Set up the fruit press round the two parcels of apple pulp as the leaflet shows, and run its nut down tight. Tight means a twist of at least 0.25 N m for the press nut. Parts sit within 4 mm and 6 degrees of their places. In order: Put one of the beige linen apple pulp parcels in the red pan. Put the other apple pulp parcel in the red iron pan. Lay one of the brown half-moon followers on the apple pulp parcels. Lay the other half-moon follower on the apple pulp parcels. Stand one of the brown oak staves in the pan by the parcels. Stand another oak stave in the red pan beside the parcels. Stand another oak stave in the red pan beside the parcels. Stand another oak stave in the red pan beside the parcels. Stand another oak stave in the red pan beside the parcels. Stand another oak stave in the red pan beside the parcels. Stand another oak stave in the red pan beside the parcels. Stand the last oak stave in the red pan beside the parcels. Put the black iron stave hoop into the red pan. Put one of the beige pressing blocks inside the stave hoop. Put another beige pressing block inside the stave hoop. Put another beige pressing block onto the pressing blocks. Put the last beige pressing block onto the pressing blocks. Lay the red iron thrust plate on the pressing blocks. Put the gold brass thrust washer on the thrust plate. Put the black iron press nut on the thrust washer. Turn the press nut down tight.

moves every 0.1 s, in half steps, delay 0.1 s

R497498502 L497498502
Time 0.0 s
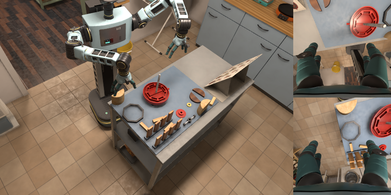C554 R482748442500600500587500550112t519434631i519566631m481566631r481434631e411705471 L566739520500600500413500450112t519566631i519434631m481434631r481566631e551684596

R497494502 L497494502
R497482502e504484500 L497480502e500482496
R498470501e504470500 L498468501e500468496
R498464501e504464500 L498464501e501462495
R497476502 L497476502
R497488502
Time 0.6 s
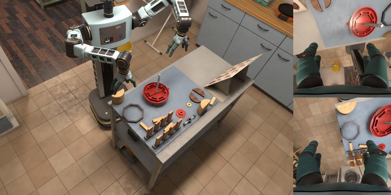C554 R482744442500600500587500550112t519434631i519566631m481566631r481434631e411701471 L566735520500600500413500450112t519566631i519434631m481434631r481566631e551680596

hold
hold
B500501499
B498504493
B496509483
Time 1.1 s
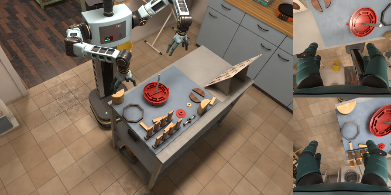C554 R482743442500600500587500550112t519434631i519566631m481566631r481434631e411699471 L566733520500600500413500450112t519566631i519434631m481434631r481566631e551678596

B494514471
B492520461
B490525452
B489530444
B488534436
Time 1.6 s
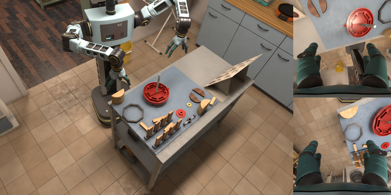C554 R471743445500600500592500540112t519434631i519566631m481566631r481434631e405699482 L564733513500600500408500460112t519566631i519434631m481434631r481566631e558678591

B487537429
B486540424
B485542421
B485544418
B485544416
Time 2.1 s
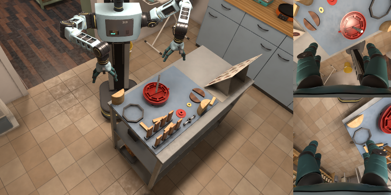C554 R451743457500600500599500515112t519434631i519566631m481566631r481434631e396699510 L558733499500600500401500485112t519566631i519434631m481434631r481566631e572678575

B485544417
B485543419
B486541422
B486539426
B487536432
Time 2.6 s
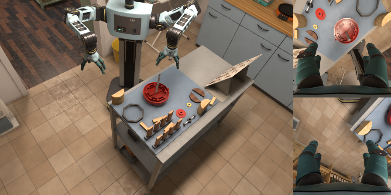C554 R432743476500600500599500485112t519434631i519566631m481566631r481434631e395700542 L547733485500600500401500515112t519566631i519434631m481434631r481566631e582678553

B488532438
L499498503 B490527446
B491523456
B493518466
B495513476
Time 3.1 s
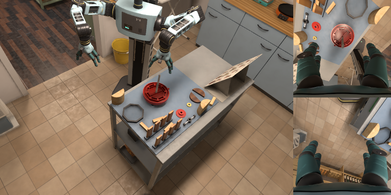C554 R422743493500600500594500465112t519434631i519566631m481566631r481434631e400700566 L536733477500600500406500535112t519566631i519434631m481434631r481566631e585678537

B497507486
hold
hold
hold
hold
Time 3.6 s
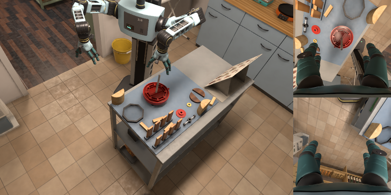C554 R420743497500600500592500460112t519434631i519566631m481566631r481434631e402699571 L533733476500600500408500540112t519566631i519434631m481434631r481566631e585678533

hold
hold
Lt500504498i500496498m500496498r500504498
Lt500513493i500487493m500487493r500513493
Lt500522487i500478487m500478487r500522487
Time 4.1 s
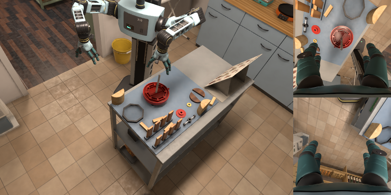C554 R420743497500600500592500460112t519434631i519566631m481566631r481434631e402699571 L534733476500600500408500540112t519567631i519433631m481433631r481567631e585678533

Lt500523484i500476484m500476484r500524484
Lt500516488i500482487m500482487r500518487
hold
hold
hold
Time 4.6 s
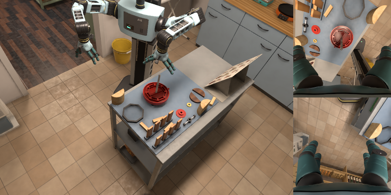C554 R420743497500600500592500460112t519434631i519566631m481566631r481434631e402699571 L533733476500600500408500540112t519592614i519407614m481407614r481593614e585678533

L480514502500494500500t500495503i500505503m500505503r500495503e491510480
L462530499502488499500t500487508i500513508m500513508r500487508e482520464
L447542496503482498500t500487508i500513508m500513508r500487508e474524455
L442544496503478498500t500487508i500513508m500513508r500487508e467524454
L442544496503476501500t500492505i500512508m500512508r500488508e466522457
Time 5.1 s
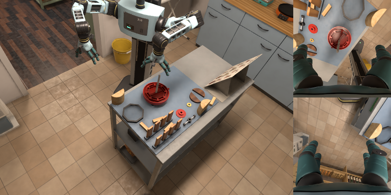C554 R420743497500600500592500460112t519434631i519566631m481566631r481434631e402699571 L527738475501600502406500533112t519581622i519417621m481417621r481583621e583681529

L443542498503474501500i500505503m500505503r500495503e465524458
L443542498503472501500t500496502i500505503m500505503r500495503e465530455
L443544498504470500500i500505502m500505502r500495502e463534455
L442546496505468501500t500488505i500520508m500520508r500480508e458530459
L442546496505466501500t500498501i500505503m500505503r500495503e456528463
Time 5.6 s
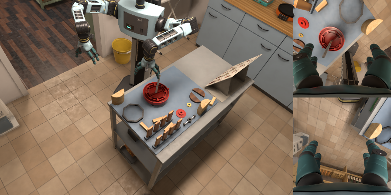C554 R420743497500600500592500460112t519434631i519566631m481566631r481434631e402699571 L515748474501600505401501514112t519572627i519427627m481428627r481573627e576686520

L442546496505466501500t500487504i500522506m500522506r500478506e455530466
L442544496504464502500t500505498i500492497m500492497r500508497e453526469
L444544495504464502500e450524473
L444544495504464502500e454532471
L442546496505464501500e461554465
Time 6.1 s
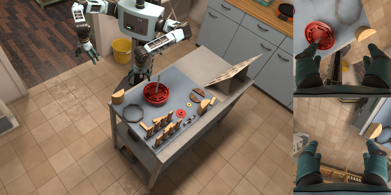C554 R420743497500600500592500460112t519434631i519566631m481566631r481434631e402699571 L503758473499600509401500488112t519570628i519432629m481432629r481568629e566691513

L445542497505466501500t500501500e469570462
L464530498504474502500e481558471
L481516499
L497504502
hold
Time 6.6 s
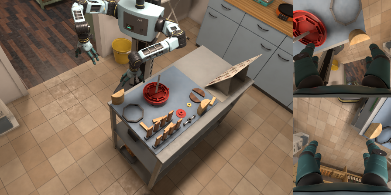C554 R420743497500600500592500460112t519434631i519566631m481566631r481434631e401699571 L494764472497599512405500469112t519572628i519428628m481428628r481572628e560701507

hold
hold
hold
hold
L500498504
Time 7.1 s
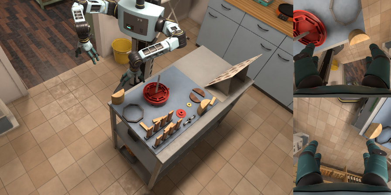C554 R420743497500600500592500460112t519434631i519566631m481566631r481434631e402699571 L494764472496599512405500469112t519572628i519428628m481428628r481572628e561701507

hold
hold
hold
L490508503500494500500e492518493
L489508501
L492508502500494500500
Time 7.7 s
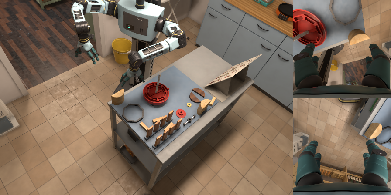C554 R420743497500600500592500460112t519434631i519566631m481566631r481434631e401699571 L494765472496599512405500468112t519572628i519428628m481428628r481572628e561702507

hold
hold
L500498504
hold
hold
hold
